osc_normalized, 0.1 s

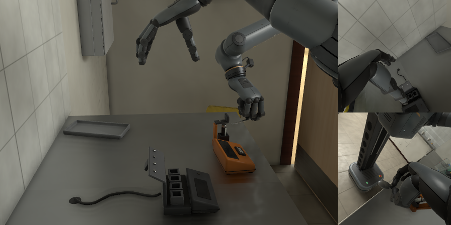R 337 -319 59, -1 -1 -100, -41 91 0, 0, tips 17 35 108, 24 52 109, 6 45 64, -14 43 57. L 597 -92 311, 0 0 -100, -100 0 0, 96, tips 17 13 122, 29 -106 123, 6 -107 125, -18 -107 121. Camera 635 720 481, -4 -94 -35, -100 5 -1

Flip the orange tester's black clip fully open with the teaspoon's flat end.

[0.022, 0.012, -0.004, 0.000, 0.000, 0.000, 1.00, 0.000, 0.000, 0.000, 0.000, 0.000, 0.000, 0.000, 0.000, 0.000, 0.000, 0.000, 0.000, 0.000, 0.000, 0.000, 0.000, 0.000, 0.000, -1.00, 0.000, 0.000, 0.000, 0.000, 0.000, 0.000, 0.000, 0.000, 0.000, 0.000, 0.000, 0.000]
